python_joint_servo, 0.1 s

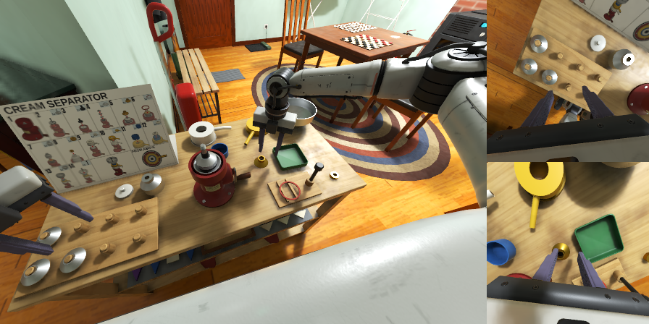R joints 95 38 -110 84 -84 74 -101, 528 -227 58, 0 0 -100, -56 -83 0, 50. L joints 112 79 -111 126 -86 88 -93, 348 337 137, 0 -1 -100, 65 -76 1, 73. Torso joints 268. Base. Head -15 52. Camera 143 -20 521, 60 -16 -78, -26 -96 0
right.servo_j([1.655, 0.655, -1.915, 1.459, -1.471, 1.286, -1.766])
right.gripper.move(0.050)
left.servo_j([1.951, 1.376, -1.937, 2.197, -1.504, 1.528, -1.622])
left.gripper.move(0.073)
torso.move(0.268)
base.move(0.000, 0.000, 0.000)
head.move(-0.267, 0.901)

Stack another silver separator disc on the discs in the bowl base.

left.servo_j([1.877, 1.488, -1.977, 2.187, -1.609, 1.471, -1.731])
